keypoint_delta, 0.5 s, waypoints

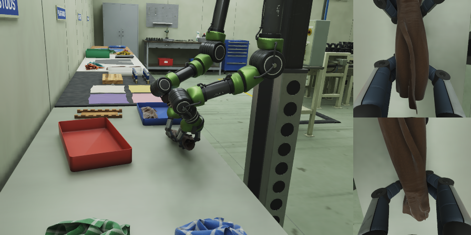R 23 474 1276, 6 97 -25, -96 -1 -28, 9, tips 0 -12 144, 12 14 146, -12 15 146. L 54 464 1181, -17 89 43, 97 9 21, 1, tips 0 10 146, 12 -9 147, -12 -8 146. Base. Camera 1316, 1 29 96, 100 -4 0

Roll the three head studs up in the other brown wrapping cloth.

R505482502482500495498498500t500512495i500489496m500490497 L504495500490498499499498501t500499499i500501500m500500499 B500500500
